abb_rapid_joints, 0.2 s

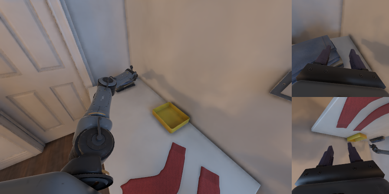R joints 87 49 -78 121 -44 3 92, 476 -4 172, 24 78 -57, -95 30 0, 46. L joints 57 96 -77 43 -27 -26 -62, 201 1077 124, -1 91 -42, 99 -4 -11, 60. Torso joints 283. Base. Head 80 38. Camera 175 85 599, 14 78 -62, 98 -17 0
T_ROB_R: MoveAbsJ [87.3,49.2,-78.4,120.8,-43.9,3.1,92.0], vmax, fine, tool0;
T_ROB_R: g_MoveTo 46.2;
T_ROB_L: MoveAbsJ [56.8,96.2,-77.4,43.0,-27.4,-25.6,-61.6], vmax, fine, tool0;
T_ROB_L: g_MoveTo 60.4;
Set_torso [282.5];
Set_base [0.0,0.0,0.0];
Set_head [80.0,38.0];

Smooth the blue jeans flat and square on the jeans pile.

T_ROB_L: MoveAbsJ [58.2,97.7,-77.8,44.8,-27.5,-28.0,-53.0], vmax, fine, tool0;
T_ROB_L: g_MoveTo 65.4;
